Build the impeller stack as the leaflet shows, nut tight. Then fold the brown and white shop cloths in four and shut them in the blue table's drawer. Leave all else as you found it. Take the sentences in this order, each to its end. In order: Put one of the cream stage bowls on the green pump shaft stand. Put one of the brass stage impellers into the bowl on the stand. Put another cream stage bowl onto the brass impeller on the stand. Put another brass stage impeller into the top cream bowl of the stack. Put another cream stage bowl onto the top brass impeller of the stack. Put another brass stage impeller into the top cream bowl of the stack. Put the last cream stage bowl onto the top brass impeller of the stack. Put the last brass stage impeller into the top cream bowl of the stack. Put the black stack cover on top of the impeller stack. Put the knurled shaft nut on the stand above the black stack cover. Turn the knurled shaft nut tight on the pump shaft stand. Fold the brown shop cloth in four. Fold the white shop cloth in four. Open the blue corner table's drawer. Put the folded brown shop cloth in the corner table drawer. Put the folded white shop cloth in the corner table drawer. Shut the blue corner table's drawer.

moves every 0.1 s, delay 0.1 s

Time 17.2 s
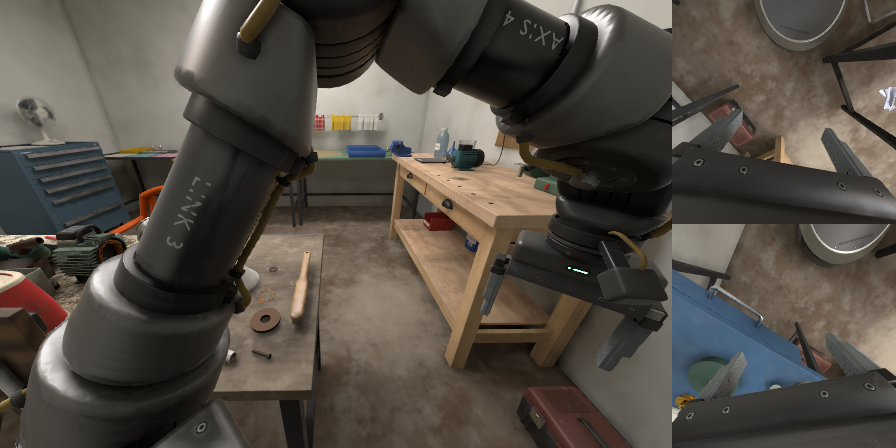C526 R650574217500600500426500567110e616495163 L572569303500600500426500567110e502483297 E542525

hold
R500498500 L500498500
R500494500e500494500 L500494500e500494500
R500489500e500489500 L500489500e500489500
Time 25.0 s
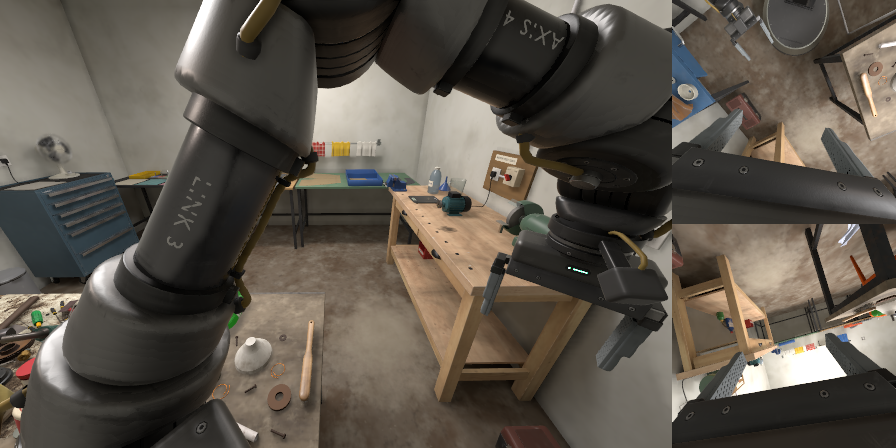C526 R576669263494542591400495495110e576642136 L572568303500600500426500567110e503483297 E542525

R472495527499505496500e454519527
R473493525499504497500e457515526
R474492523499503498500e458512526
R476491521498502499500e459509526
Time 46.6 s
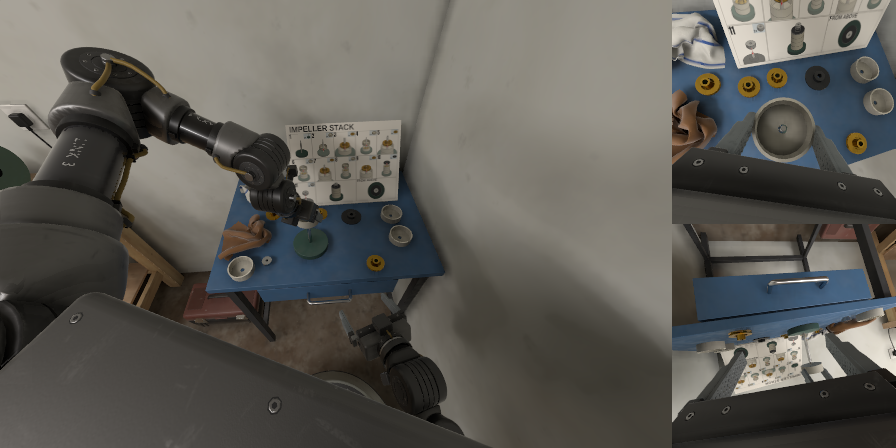C551 R522650303467547582407500462110e552643184 L484629362520584551593500464075e419539344 E518550

L500506500
L500506500
L500506500
L500505500
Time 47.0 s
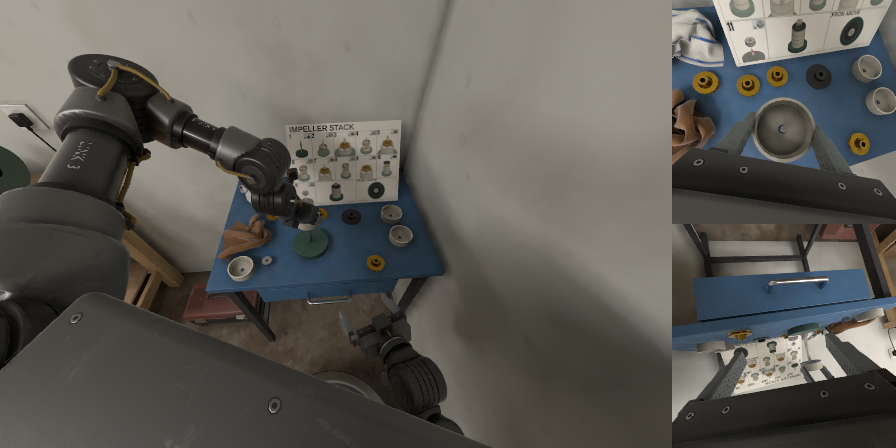C551 R522650303467547582407500462110e552643184 L484631363520584551593499464075e419541345 E518550

L500506500
L500506500
L500506499
L500505499
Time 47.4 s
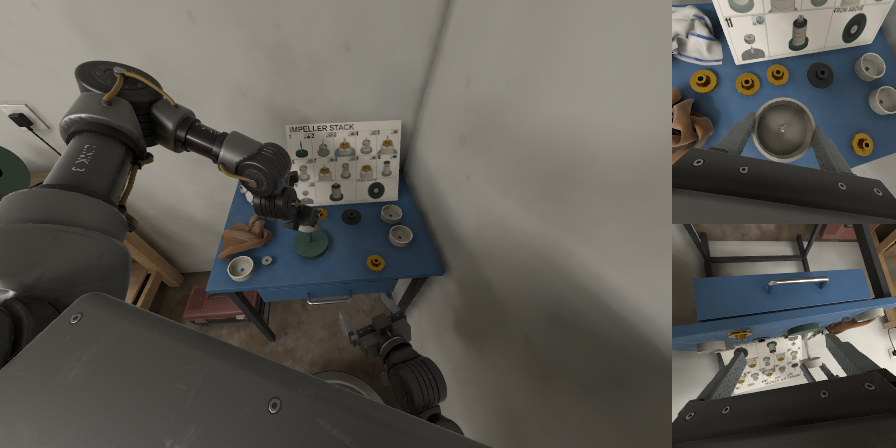C551 R522650303467547582407500462110e552643184 L484634363520584551593500464075e419543345 E518550

L500505500
L501506500
L500506500
L500504500
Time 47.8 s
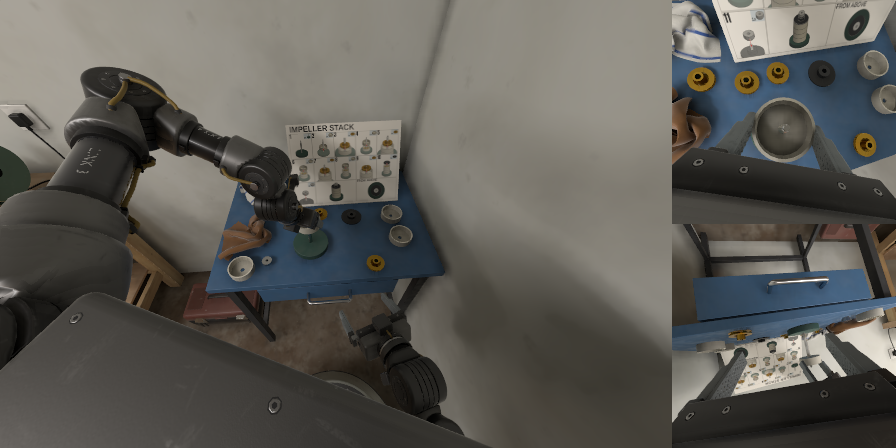C551 R522650303467547582407500462110e552643184 L484636363520584551593499464075e419545345 E518550

L500502500
hold
hold
hold
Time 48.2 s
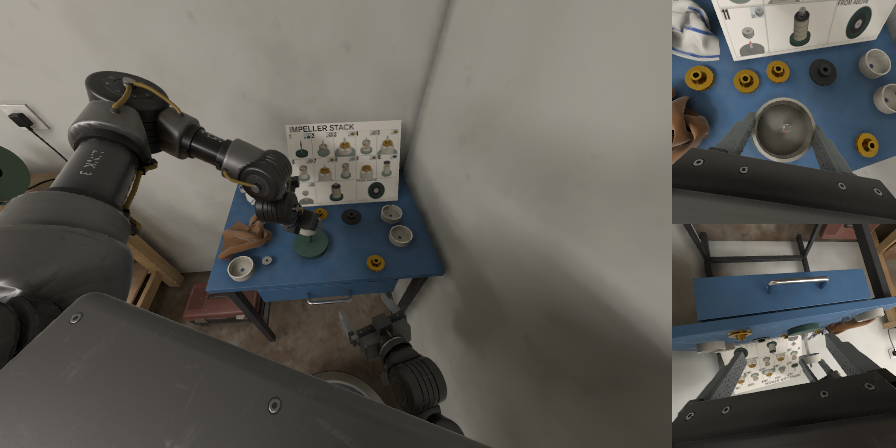C551 R522650303467547582407500462110e552643184 L484637363520584551593500464075e419546345 E518550

L500500500
L500502500
L500503500
L500505500
L500506500
L500506499
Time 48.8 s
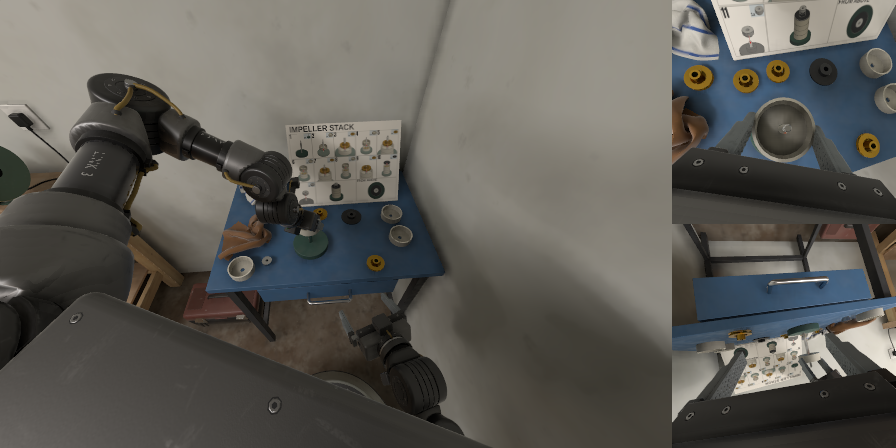C551 R522650303467547582407500462110e552643184 L484638363520584551593500464075e419547346 E518550

L500506499
L500506500e502502501
L500506500
L500505500
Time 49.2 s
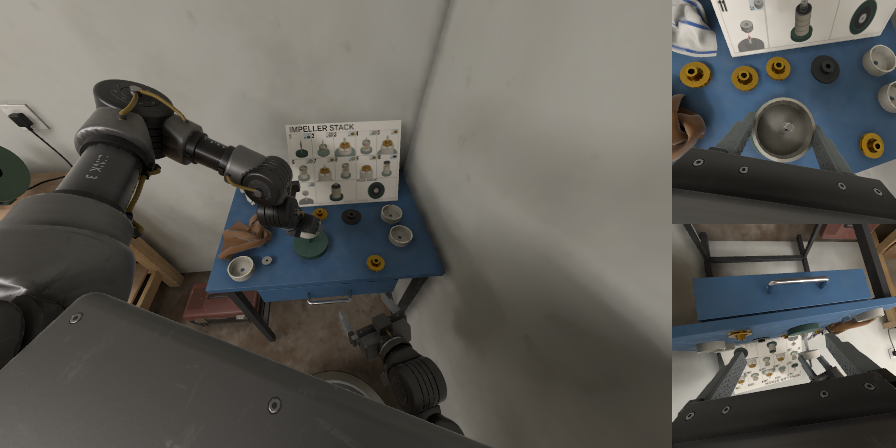C551 R522650303467547582407500462110e552643184 L484641362520584551593500464075e420549346 E518550

L500506500
L500506500
L500506500
L500506500
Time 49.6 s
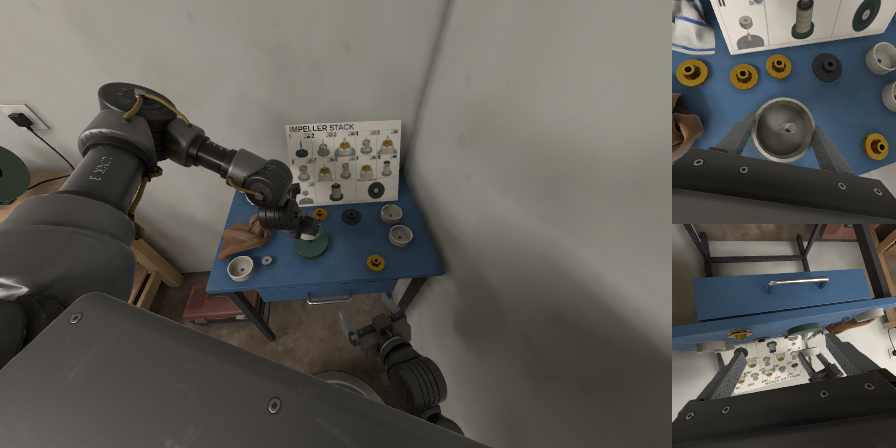C551 R522650303467547582407500462110e552643184 L484643363520584551593500464075e420550346 E518550

L500506500
L500506500
L500506500
L500506499
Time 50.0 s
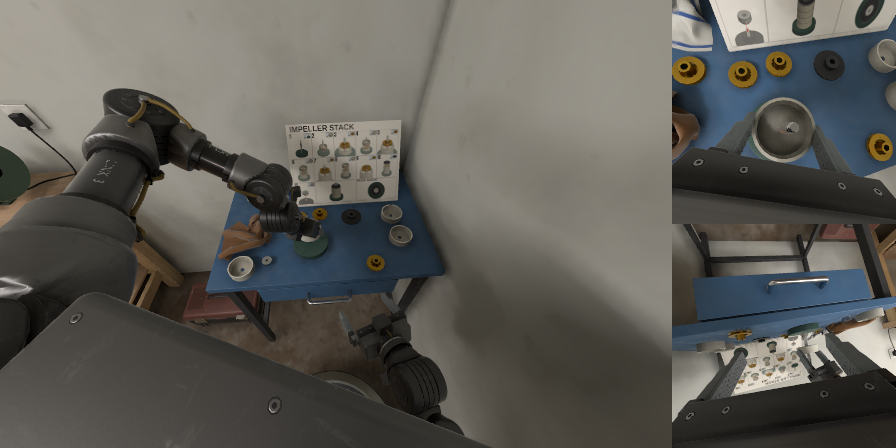C551 R522650303467547582407500462110e552643184 L484646363520584551593500464075e420553346 E518550

L500506499
L500505500
L500505500
L500506500
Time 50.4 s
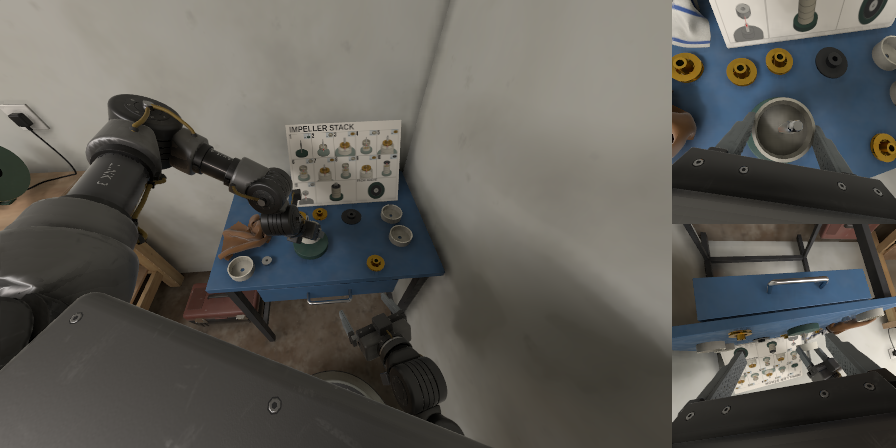C551 R522650303467547582407500462110e552643184 L484648363520584551593500464075e419555346 E518550

L500506499
L500506500
L500506500
L500506500
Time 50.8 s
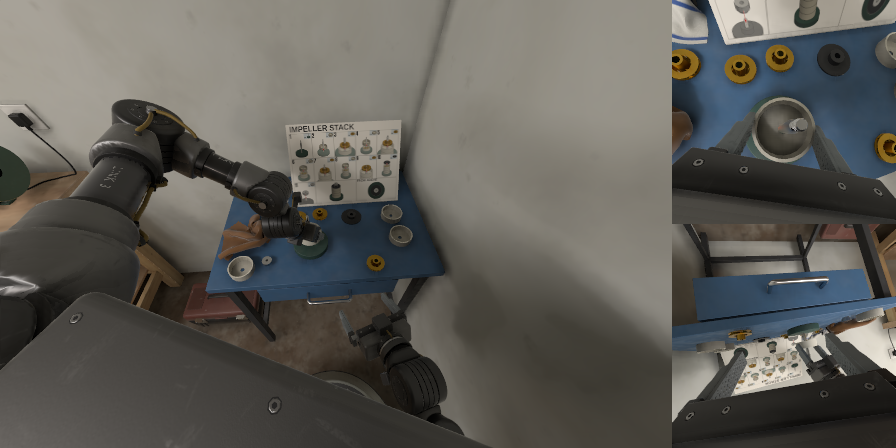C551 R522650303467547582407500462110e552643184 L484651363520584551593500464075e419557346 E518550

L500506500
L500506500
L500506500
L500506499
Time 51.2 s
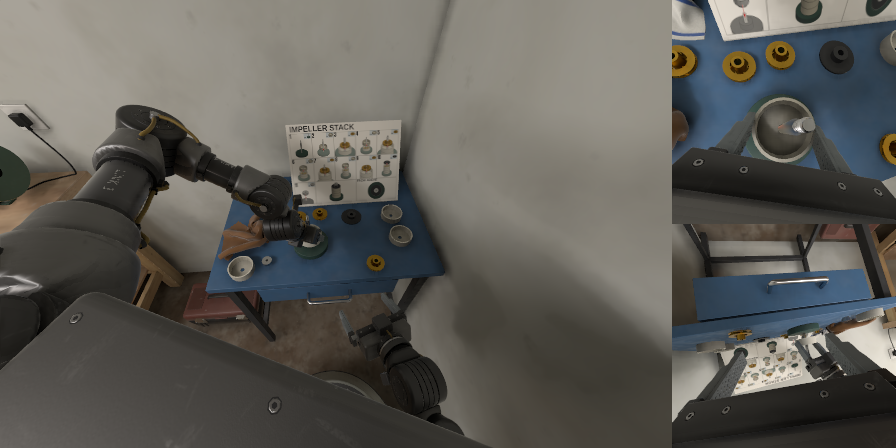C551 R522650303467547582407500462110e552643184 L484653363520584551593500464075e419559346 E518550

L500506499
L500506500
L500505500
L500505500
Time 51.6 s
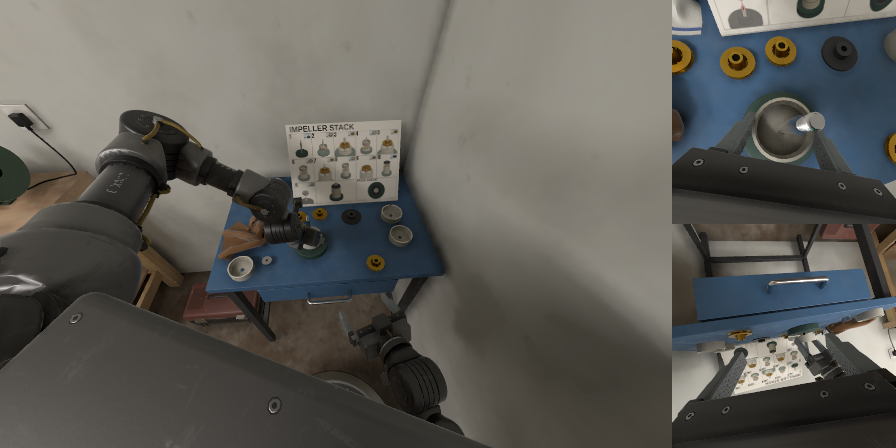C551 R522650303467547582407500462110e552643184 L484656363520584551593500464075e419562345 E518550

L500506500
L500506500
L500506500
L500500500
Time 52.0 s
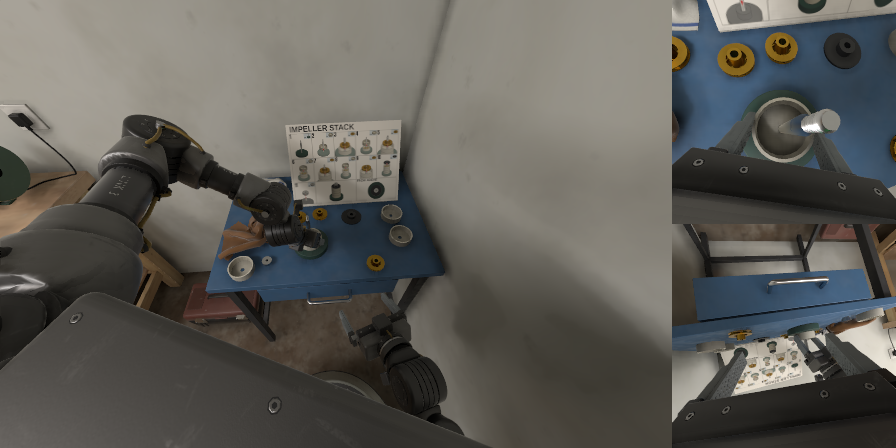C551 R522650303467547582407500462110e552643184 L484658363520584551593500464075e419563345 E518550

hold
hold
hold
hold
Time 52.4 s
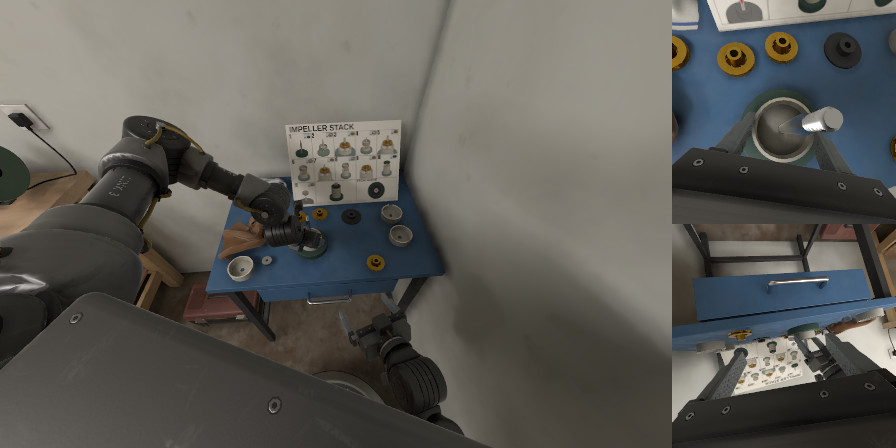C551 R522650303467547582407500462110e552643184 L484658363520584551593499464075e419563345 E518550

hold
L500500500500500500519
L500500500500500501500
hold
hold
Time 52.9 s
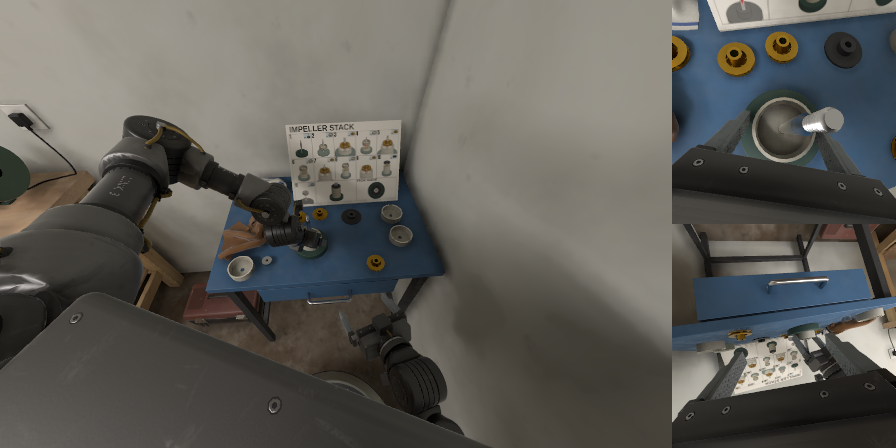C551 R522650303467547582407500462110e552643184 L484658363519584551593500464094e419563345 E518550

hold
hold
L499497498500500499500
L498494495
L496489489
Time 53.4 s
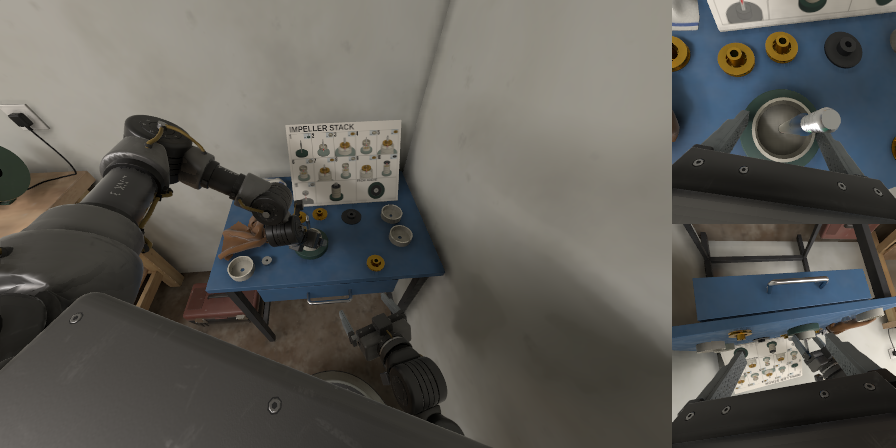C551 R522650303467547582407500462110e552643184 L484658362519584551593500464094e419563345 E518550

L494486482
L492481474
L493479469
L501481469
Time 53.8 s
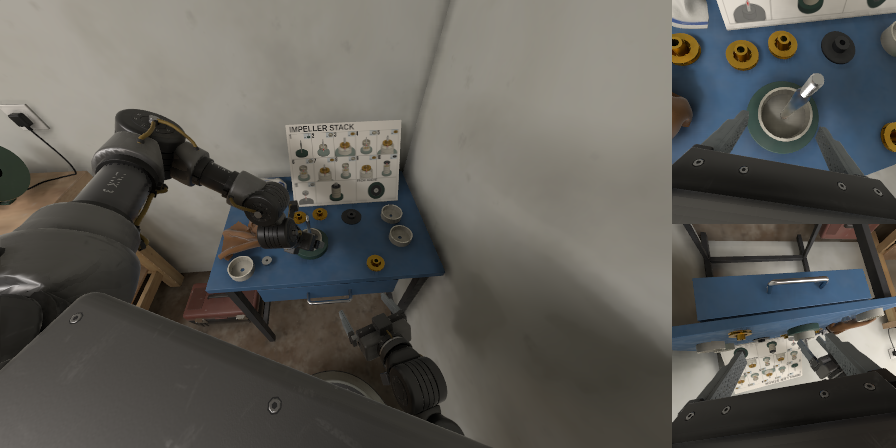C551 R522650303467547582407500462110e552643184 L481652356520584551593499464094e418560345 E518550

L513486475e556479511
Re500500500 L530492484e574483510
L543498492
L552500496
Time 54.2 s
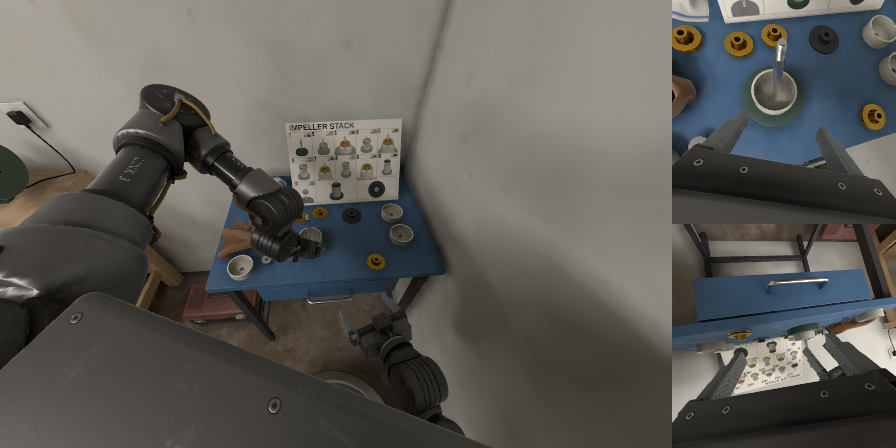C551 R522649303467547582407500462110e552643184 L485645346520584551593499464094e436551349 E518550

L554503498
L555502499
L555502499e554500491
Re500500500 L555502498e550501488
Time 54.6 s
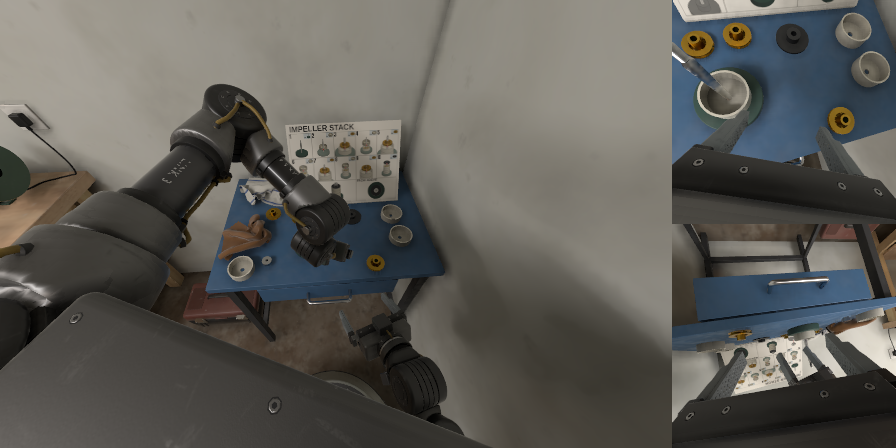C551 R522650303467547582407500462110e552643184 L509647344520584551593500464094e466552346 E518550

L555502499501500500500
L551501499
L542503499
L530501500
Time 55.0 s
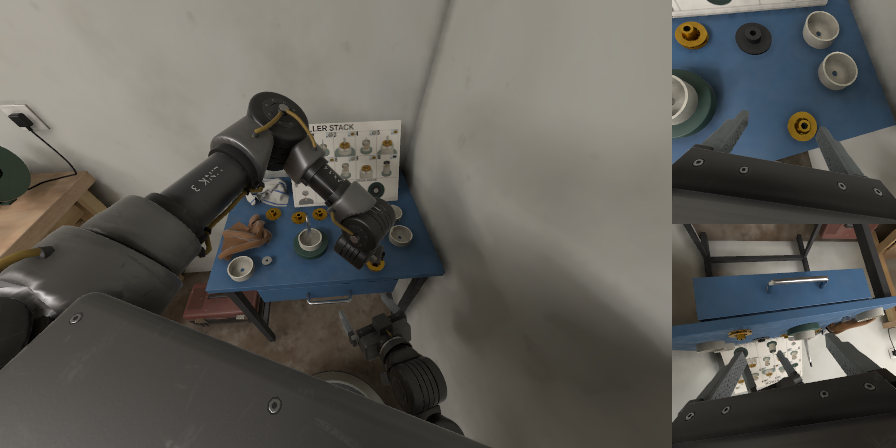C551 R522650303467547582407500462110e552643184 L528648344519584551594500465094e479554342 E518550

L519501500
L509500499
hold
hold
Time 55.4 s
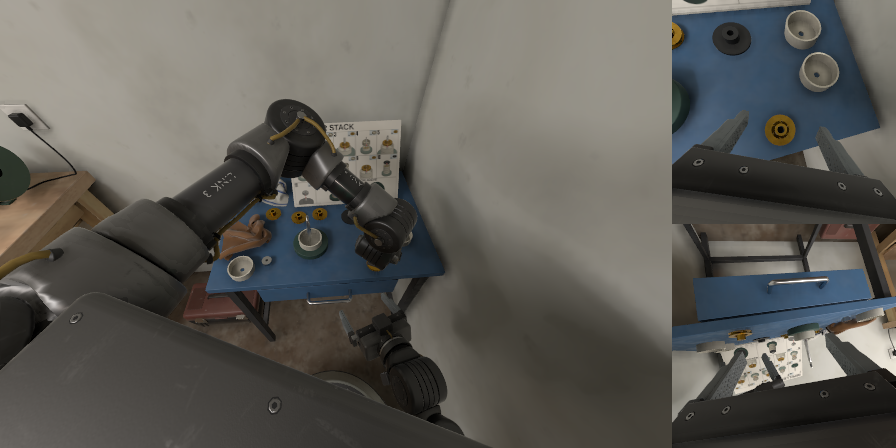C551 R522650303467547582407500462110e552643184 L537648344519584551594500465094e485555340 E518550

L500500500
hold
L500502500500500500494
L500504500
L500508500500500500494
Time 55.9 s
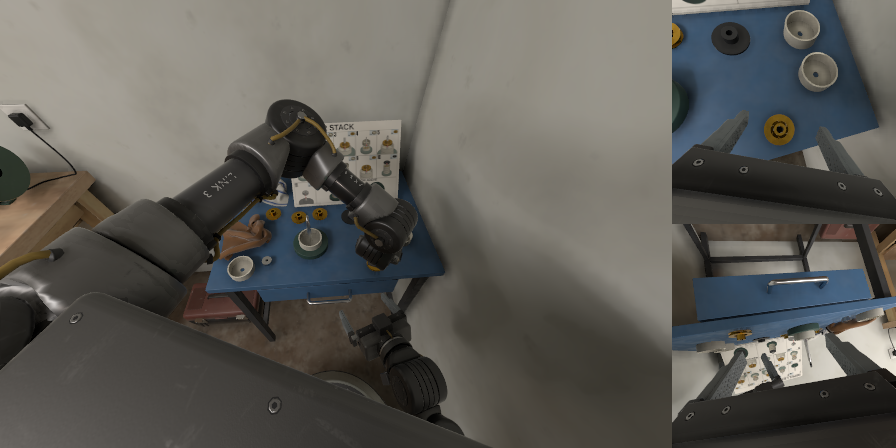C551 R522650303467547582407500462110e552643184 L537649344520584551593500464088e485555340 E518550

L500513501500500500494
L500517500
L500519500499500500494
L500519500
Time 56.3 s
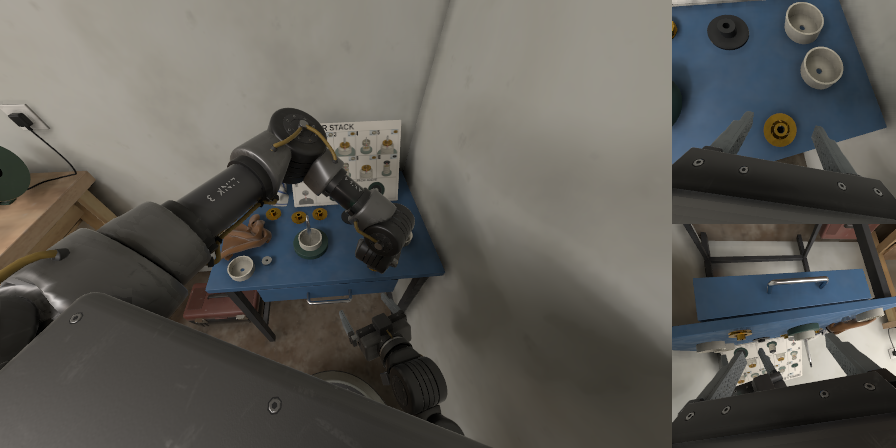C551 R522650303467547582407500462110e552643184 L537653344519584551594500465082e485559339 E518550

L500517500500500500494
L500513500
L500510499500500500494
L500507500
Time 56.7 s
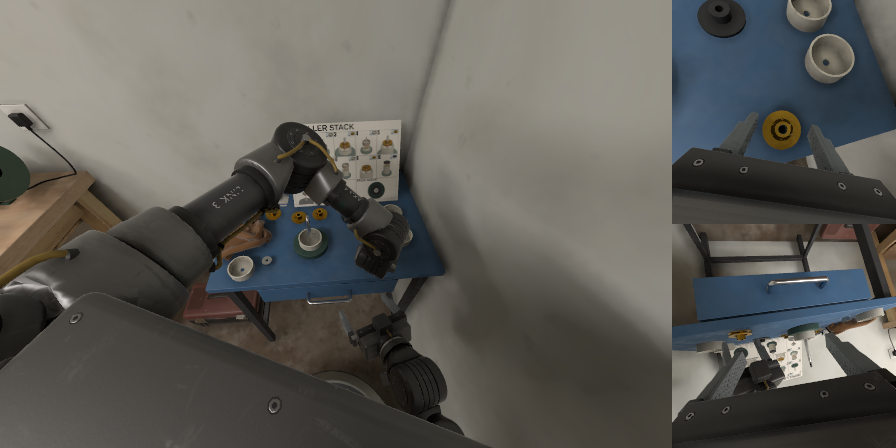C551 R522650303467547582407500462110e552643184 L538660344519584551593500464070e485564339 E518550

L500505500500500500494
hold
L500501500500501500494
hold
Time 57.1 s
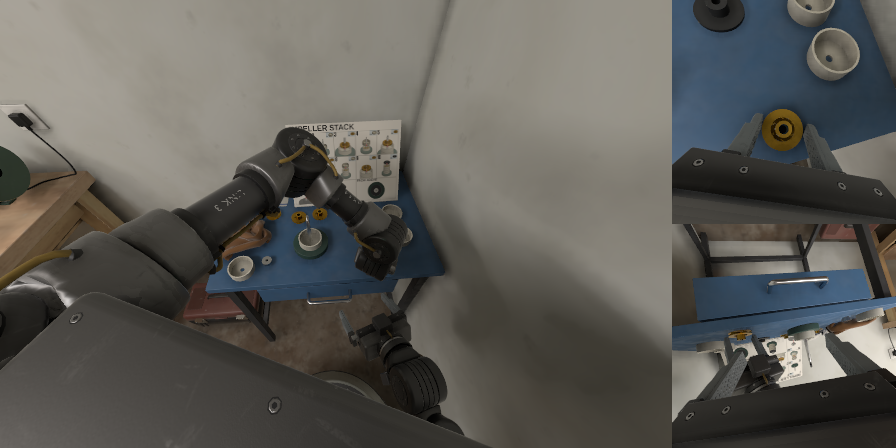C551 R522650303467547582407500462110e552643184 L538662344519584551593500465058e485566339 E518550

L500500500500500500494
hold
L500500500500500500494
hold
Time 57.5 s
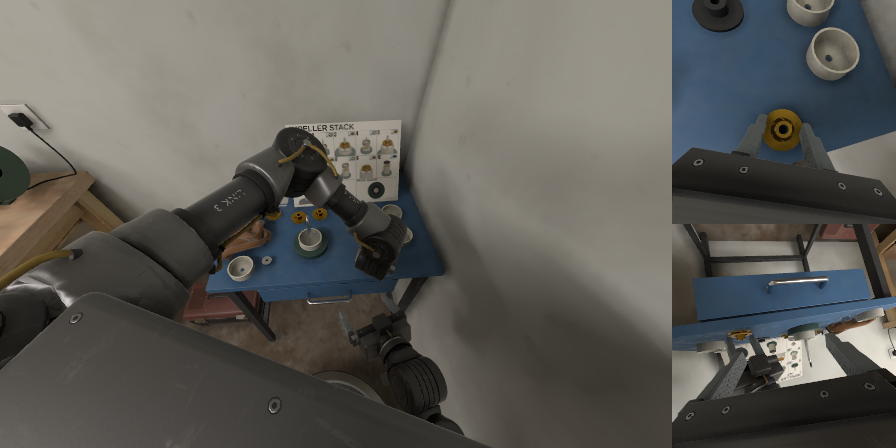C551 R522650303467547582407500462110e552643184 L538662344519584551593500464046e485566339 E518550

L499500500500500500494
hold
L500500500500500500494
hold
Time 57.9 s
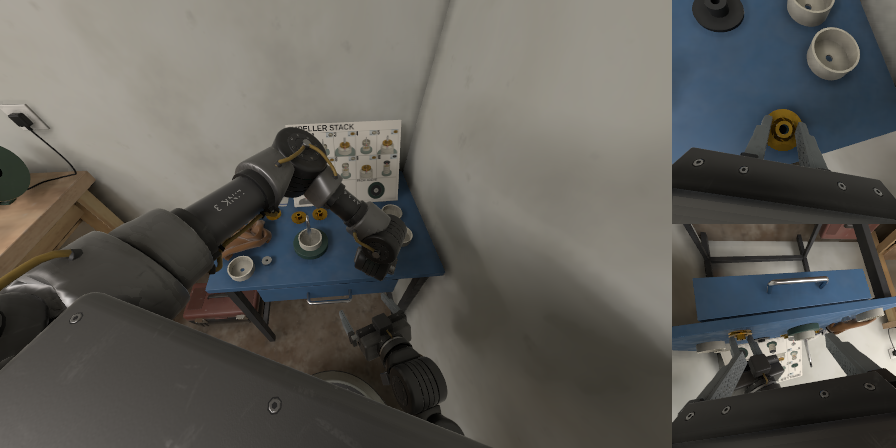C551 R522650303467547582407500462110e552643184 L537662344520584551593500464034e485566339 E518550

L500500499500500500494
Le502497500
L500499500500500500494
hold
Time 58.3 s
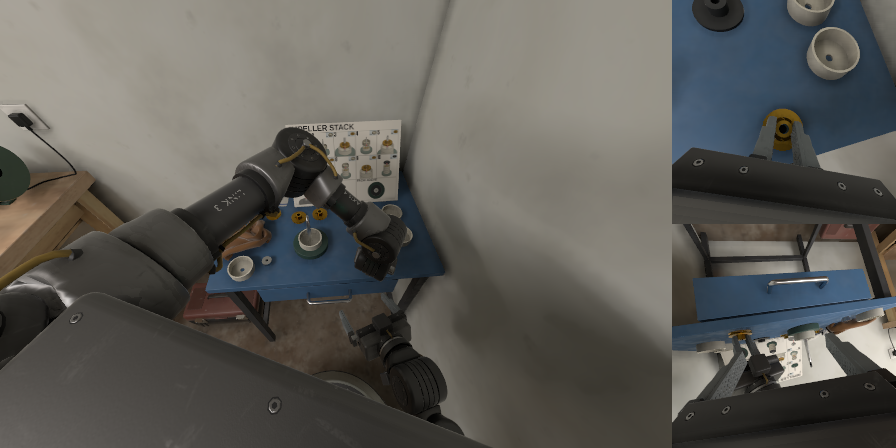C551 R522650303467547582407500462110e552643184 L537662344520584551593500464022e485566339 E518550

hold
L500500500
L500500500500500500494
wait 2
L500497500
L500494500
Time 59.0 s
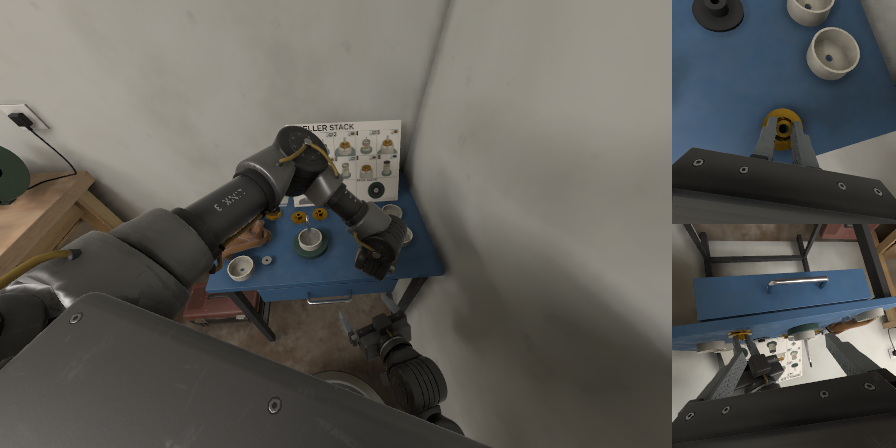C551 R522650303467547582407500462110e552643184 L538662344519584551593500464021e485565339 E518550

L498488500
L496481501
L492472503
L488464504
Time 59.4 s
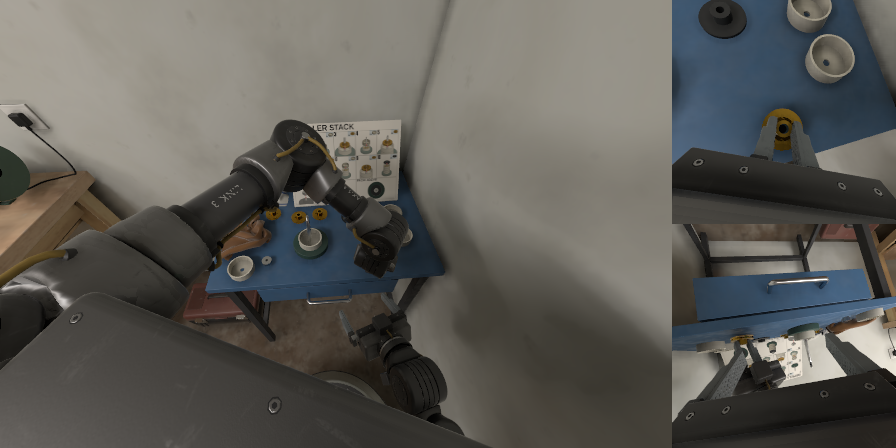C551 R522650303467547582407500462110e552643184 L537658344520584551593500464021e485562339 E518550

L483458506
L481455507e481461507
L479453508e482450503
L479454507e483445499
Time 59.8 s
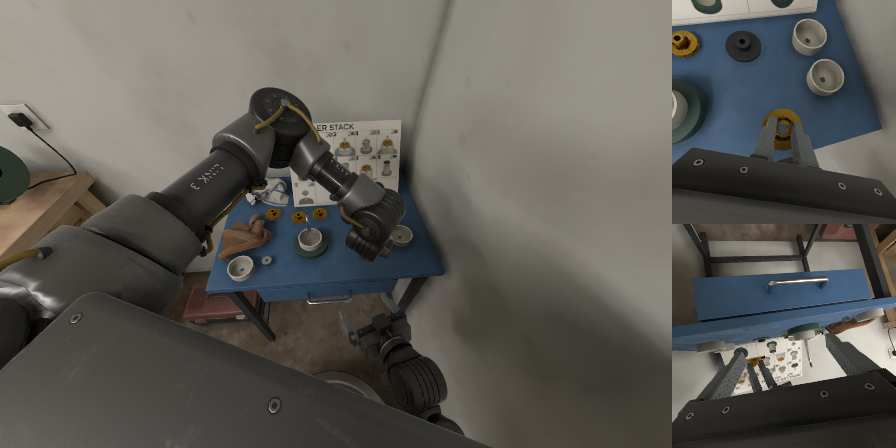C551 R522650303467547582407500462110e552643184 L531642346520584551593500464021e478549342 E518550

L477458507e477452499
L474464508
L470474510
L467483512
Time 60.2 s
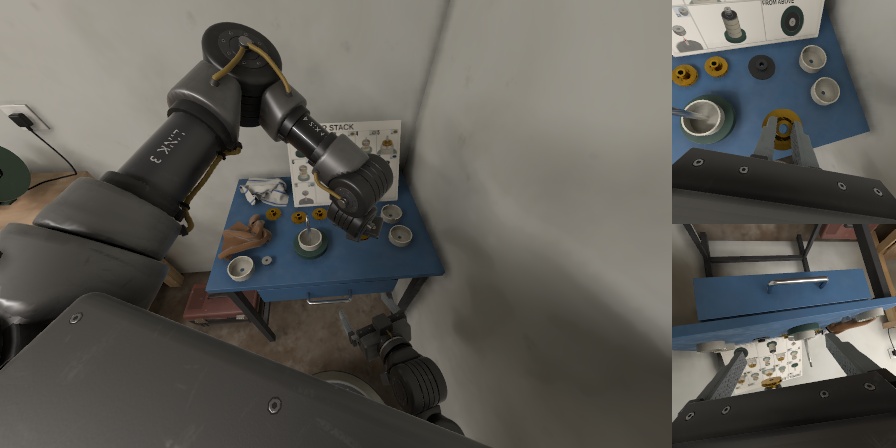C551 R522650303467547582407500462110e552643184 L522625349520584551593500464021e469531343 E518550

L464491513
L463497513
L462500513
L461501513
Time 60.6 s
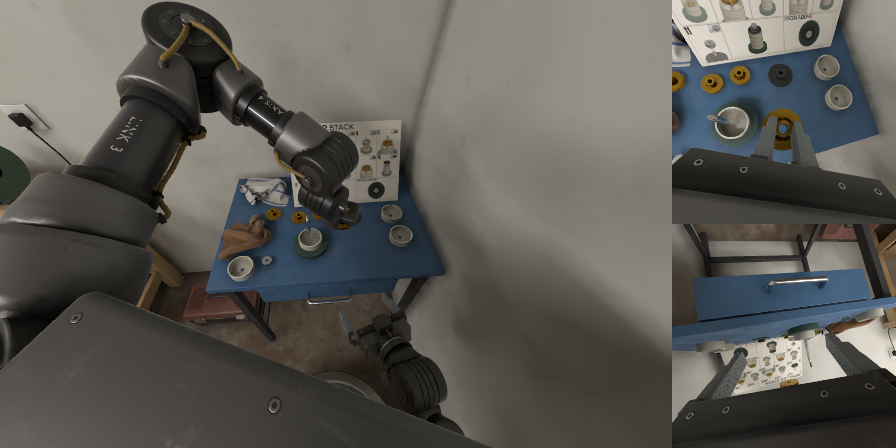C551 R522650303467547582407500462110e552643184 L508621354520584551593500464021e452527345 E518550

L461500513
L462500513
L466501511
L472502508
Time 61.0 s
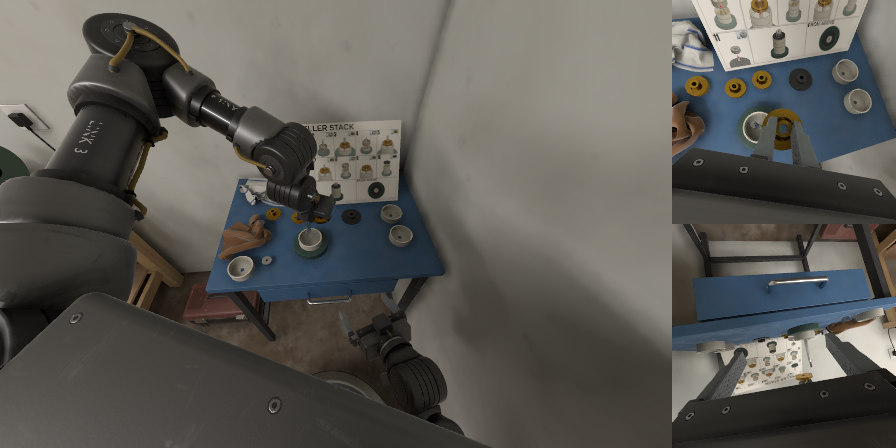C551 R522650303467547582407500462110e552643184 L493621360520584551593500464021e431530345 E518550

L481503506
L489504504
L496503502
L499502501
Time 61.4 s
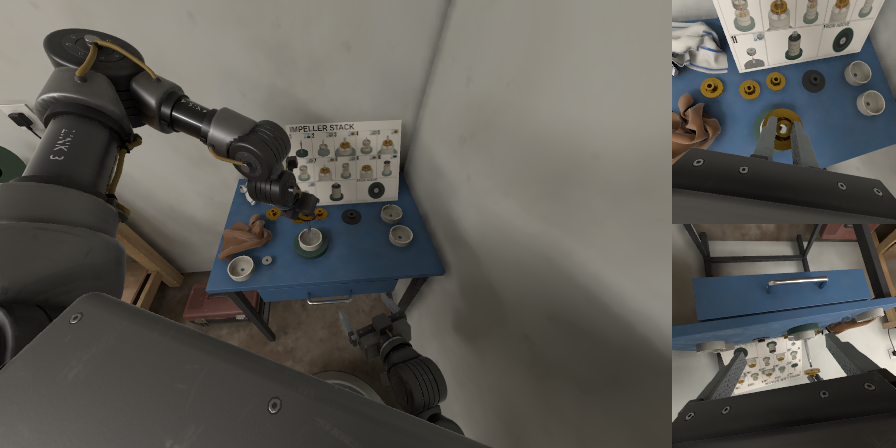C551 R522650303467547582407500462110e553643184 L484622362520584551593500464021e420533344 E518550

hold
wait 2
L500500500
L500501500
L500503500
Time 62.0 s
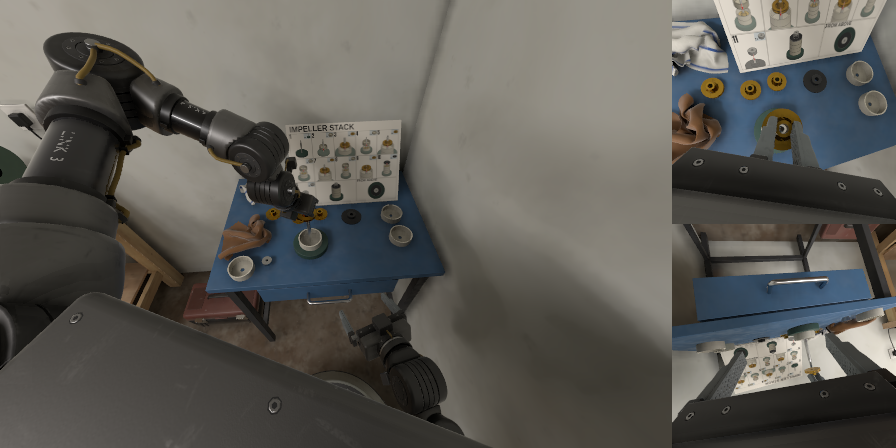C551 R522650303467547582407500462110e552643184 L484623363519584551593500464021e419534344 E518550

L500505500
L500506500
L500506499
L500505499
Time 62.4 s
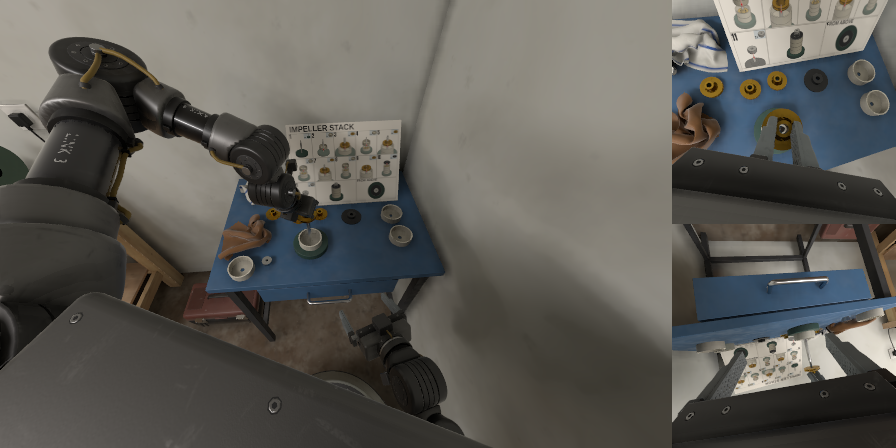C551 R522650303467547582407500462110e552643184 L484625363519584551593500464021e419536344 E518550

L500505499
L500506500
L500506500
L500506500
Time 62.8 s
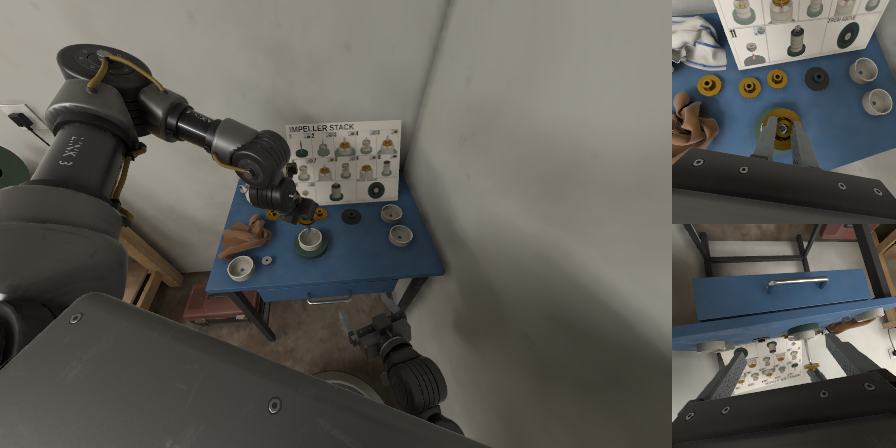C551 R522650303467547582407500462110e552643184 L484627363519584551593500464021e419538344 E518550

L500506500
L500506500
L500505500
L500505500
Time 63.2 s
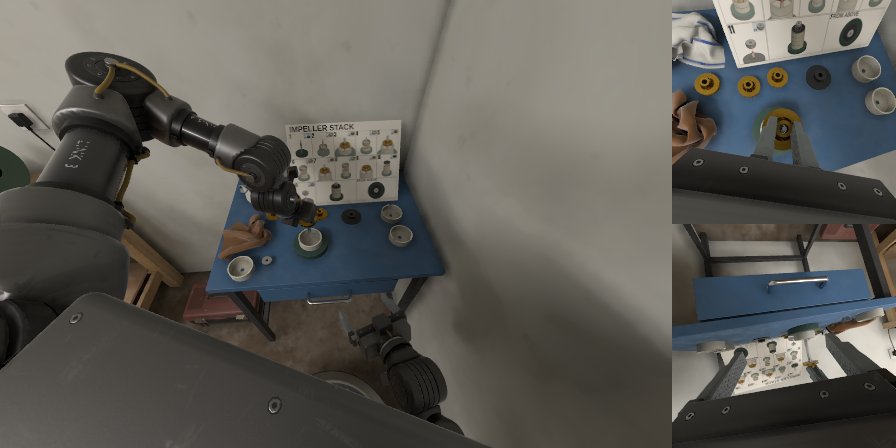C551 R522650303467547582407500462110e552643184 L484630363519584551593500464021e419540345 E518550

L500506500
L500506499
L500506499
L500506500
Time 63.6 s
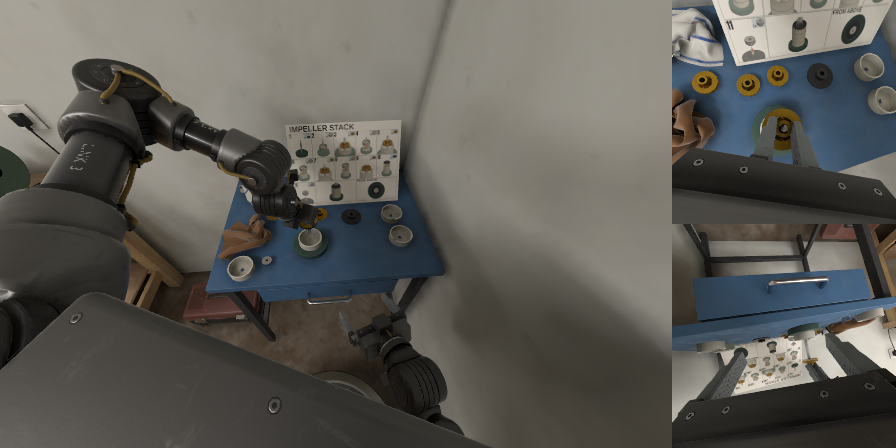C551 R522650303467547582407500462110e552643184 L484632363519584551593500464021e419543345 E518550

L500506500
L500505500
L500505499
L500506500
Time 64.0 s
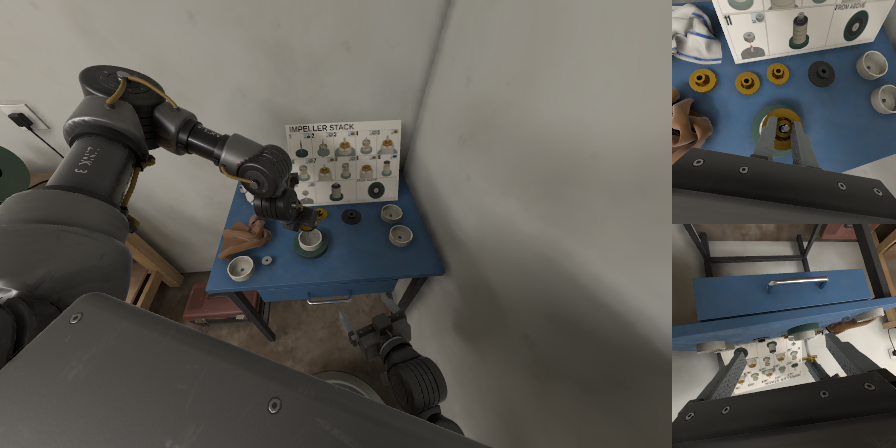C551 R522650303467547582407500462110e552643184 L484635363519584551593500464021e419544345 E518550

L500506500
L500506500
L500505500
L500505499
